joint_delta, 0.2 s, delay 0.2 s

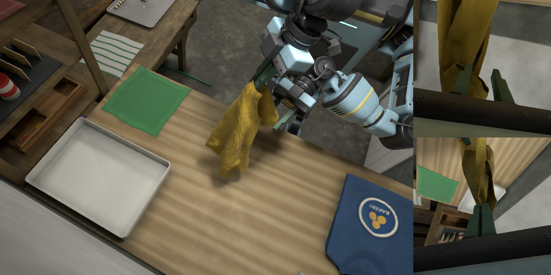R joints 143 1 -99 47 99 -110 89, 566 -85 532, 25 -28 -92, 74 67 0, 2. L joints 87 19 -75 122 5 -85 72, 522 -24 350, 92 -29 -25, 30 95 -1, 35. Torso joints 479. Base. Camera 961 -24 991, -43 -18 -89, -47 88 4

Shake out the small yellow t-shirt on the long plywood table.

R500499500499500500499501 L498495488454471548510497
